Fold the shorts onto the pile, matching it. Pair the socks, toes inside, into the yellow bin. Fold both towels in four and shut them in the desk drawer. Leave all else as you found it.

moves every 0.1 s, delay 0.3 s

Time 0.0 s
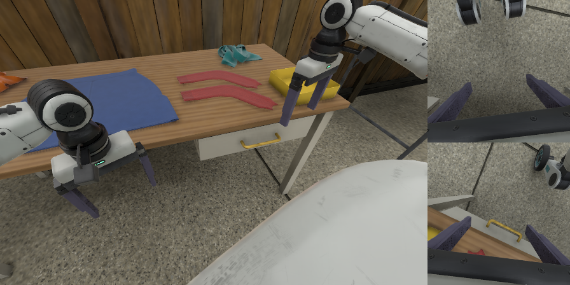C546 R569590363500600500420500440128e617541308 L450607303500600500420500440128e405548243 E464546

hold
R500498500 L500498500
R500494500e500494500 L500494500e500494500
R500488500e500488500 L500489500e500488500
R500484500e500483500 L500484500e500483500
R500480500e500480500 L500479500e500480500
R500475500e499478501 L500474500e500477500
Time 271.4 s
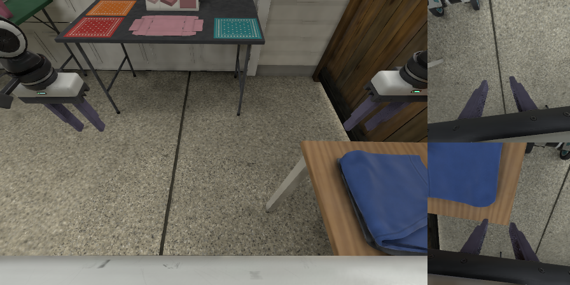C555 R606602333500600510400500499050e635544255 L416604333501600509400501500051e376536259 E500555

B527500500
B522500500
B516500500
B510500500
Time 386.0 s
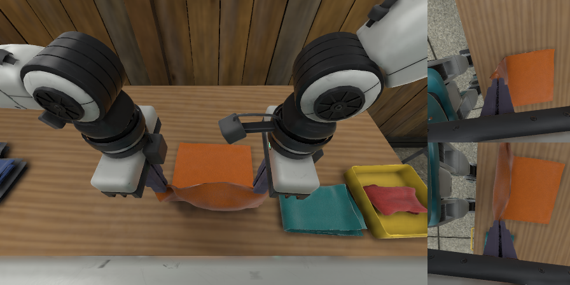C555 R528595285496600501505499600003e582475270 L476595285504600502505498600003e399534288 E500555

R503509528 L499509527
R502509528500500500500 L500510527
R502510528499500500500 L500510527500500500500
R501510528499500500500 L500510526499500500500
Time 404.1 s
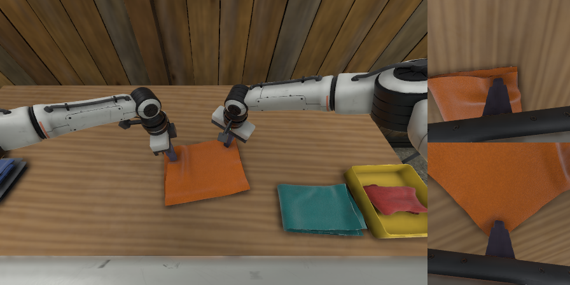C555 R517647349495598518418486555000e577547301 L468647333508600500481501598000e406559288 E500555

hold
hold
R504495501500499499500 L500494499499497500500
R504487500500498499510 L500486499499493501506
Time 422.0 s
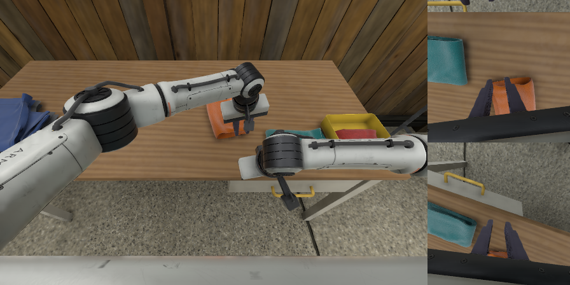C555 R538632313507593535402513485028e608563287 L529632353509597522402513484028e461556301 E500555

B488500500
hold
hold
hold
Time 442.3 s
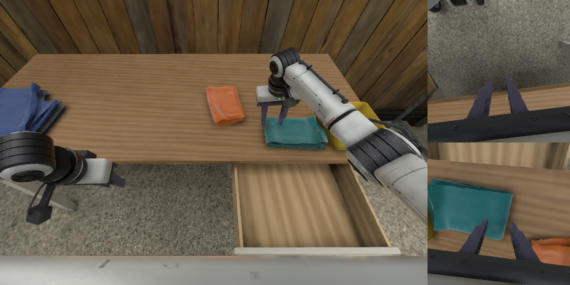C555 R560636367514599510401514504052e580574291 L434627300500597525400500499031e370543247 E500555

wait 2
R499501500
R499503500
R498506499
R497508499500501500500
R496508499
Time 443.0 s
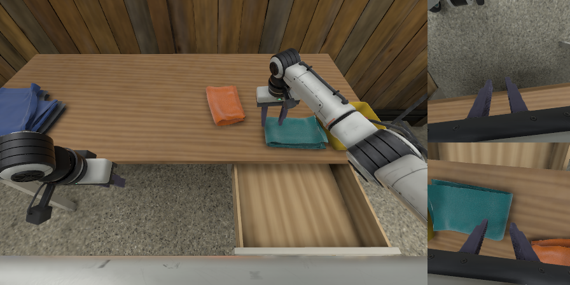C555 R560636366514599510401514504052e580574291 L434627300500597525400500499031e370543247 E500555

R497508499
R498508499
R498508499500501501500
R498509499
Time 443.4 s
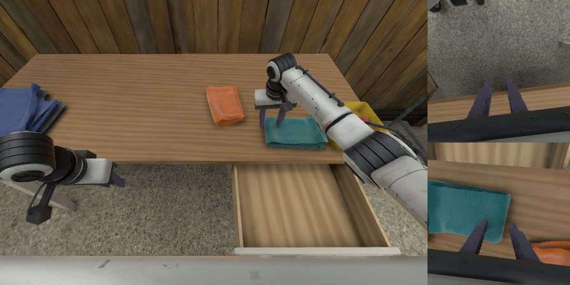C555 R558639366514599510401514505052e579575291 L434627300500597525400500499031e370543247 E500555

R499509500
R499508500
R500507500
R500507500
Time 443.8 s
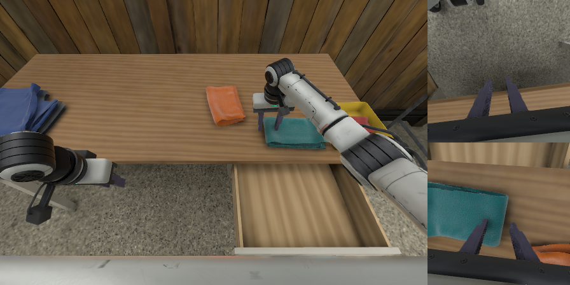C555 R558643366513599509401513506052e578576290 L434627300500597525400500499031e370543247 E500555

R500505500
R500503500
hold
hold
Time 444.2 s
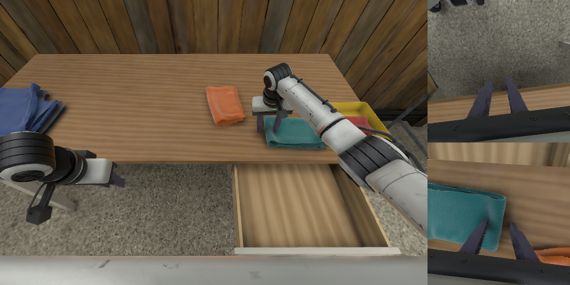C555 R557646366513599509401513506052e577577290 L434627301500597525400500499031e370543247 E500555

hold
R501504500500501501500
R501505499
hold
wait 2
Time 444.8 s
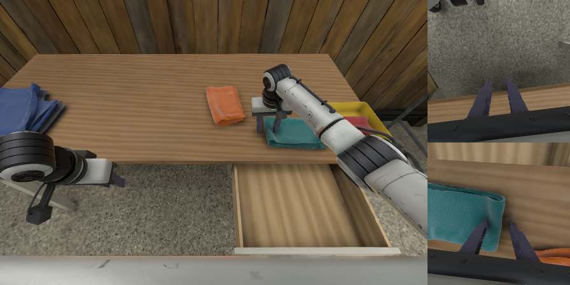C555 R557647366514599509401513506052e577577290 L434627301500597525400500499031e370543248 E500555

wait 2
R501504499499500501494
R502504499499500500500
R503504499500500499492
R503504499500500499493
R504504499499501498500
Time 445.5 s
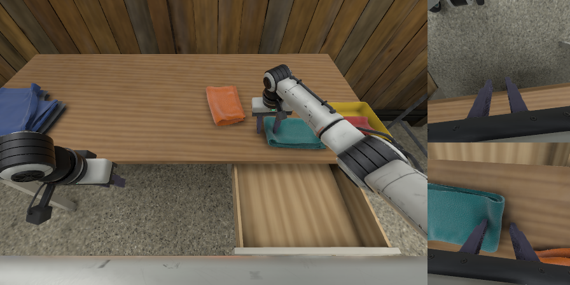C555 R557647366513599509401513506052e577577290 L434627301500597525400500499031e370543248 E500555

R504504499499501498494
R505504499500500498500
R504504499500500498493
R505504499499500498500
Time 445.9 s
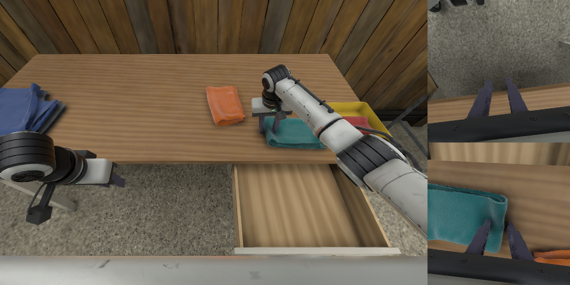C555 R559647366517598509402517507034e576577290 L434627301500597525400500499031e371543248 E500555

R505505499499500499493
R505505499
R504505498500500500492
R504505498
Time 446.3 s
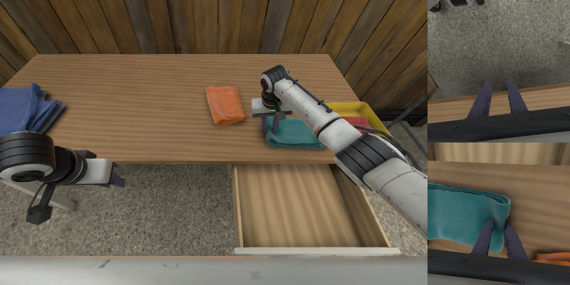C555 R560647366520598509402520507022e576576291 L434627301500597525400500499031e371543248 E500555

R504506498499500500493
hold
R503506498
R503505498
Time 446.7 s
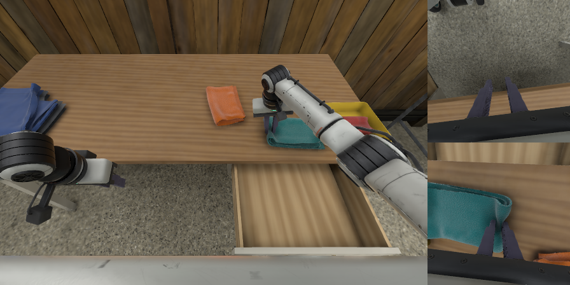C555 R561647366520597510402520506013e577577290 L434627301500597525400500499031e370543248 E500555

R503505498499500500495
R503505498
hold
R503505498499501500500
hold
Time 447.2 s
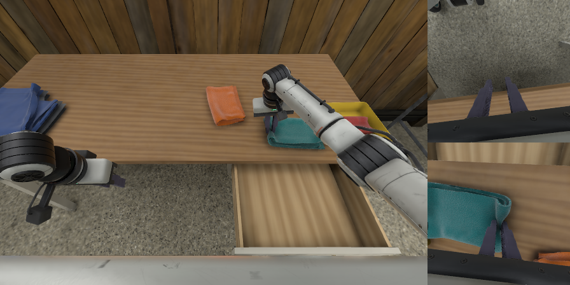C555 R561646366520597510402519506012e577576290 L434627301500597525400500499031e371543248 E500555

hold
R502505498499500500492
hold
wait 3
R503506498499500500496
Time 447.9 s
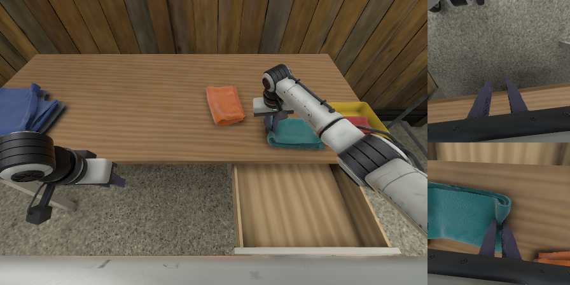C555 R561646366520598510402519506012e577576290 L434627301500597525400500499031e371543248 E500555

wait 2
R503499498
R503491498499501502500
R503481498500501504500
R502472498500501504500
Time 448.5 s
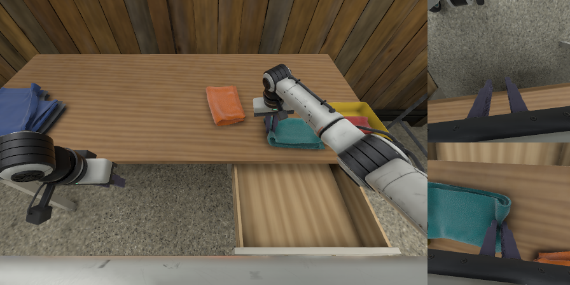C555 R561646366520598510402519506011e577576290 L434627301500597525400500499031e371543248 E500555

R503468498500500504500
R504467499500500504500 L500500500
R505468498500499503500
R505469497500498503500
